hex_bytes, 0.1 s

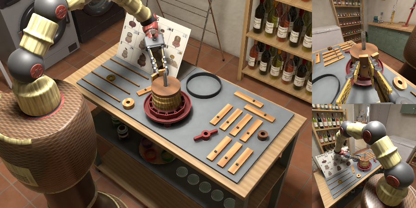R -57 1129 1344, 19 45 -87, -98 -1 -21, 29. Base. Camera 1315, -5 71 71, 100 7 0

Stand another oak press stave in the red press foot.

7E280480E800800800D9B800800800
